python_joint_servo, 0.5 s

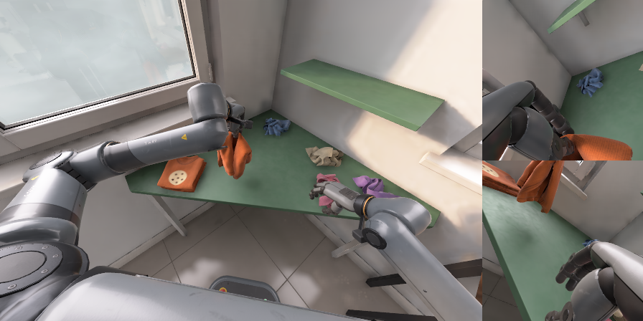R joints -24 53 -6 142 45 -50 1, 423 -221 892, 16 12 -98, 80 56 20, 39, tips 17 19 124, 26 75 125, 6 75 125, -15 75 121. L joints 48 57 -45 131 35 -83 65, 556 89 1062, 17 -3 -98, -97 16 -18, 0, tips 16 -34 124, 24 -50 125, 6 -51 125, -13 -48 121. Torso joints 658. Base. Head 9 49. Camera 128 11 1410, 65 10 -75, 15 -99 0
right.servo_j([-0.415, 0.926, -0.102, 2.481, 0.791, -0.867, 0.016])
right.gripper.move(0.039)
right.move_thumb(0.017, 0.019, 0.124)
right.move_index(0.026, 0.075, 0.125)
right.move_middle(0.006, 0.075, 0.125)
right.move_ring(-0.015, 0.075, 0.121)
left.servo_j([0.836, 0.995, -0.794, 2.291, 0.617, -1.449, 1.128])
left.gripper.move(0.000)
left.move_thumb(0.016, -0.034, 0.124)
left.move_index(0.024, -0.050, 0.125)
left.move_middle(0.006, -0.051, 0.125)
left.move_ring(-0.013, -0.048, 0.121)
torso.move(0.658)
base.move(0.000, 0.000, 0.000)
head.move(0.151, 0.852)

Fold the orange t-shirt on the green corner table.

right.servo_j([-0.415, 0.925, -0.104, 2.479, 0.790, -0.865, 0.015])
right.move_thumb(0.017, 0.018, 0.124)
right.move_index(0.026, 0.075, 0.124)
left.servo_j([0.863, 0.983, -0.823, 2.284, 0.593, -1.504, 1.193])
left.move_thumb(0.021, -0.066, 0.110)
left.move_index(0.022, -0.031, 0.116)
left.move_middle(0.006, -0.040, 0.119)
left.move_ring(-0.012, -0.047, 0.121)
torso.move(0.659)
